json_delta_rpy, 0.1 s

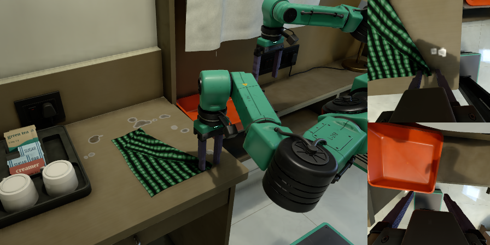R 475 27 180, 0 0 -100, 0 -100 0, 80. L 291 386 95, 0 0 -100, 1 -100 0, 36. Camera -213 770 644, 71 -43 -56, -52 -85 0

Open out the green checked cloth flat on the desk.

{"left": {"position": {"x": -0.1, "y": -8.1, "z": 1.5}}}
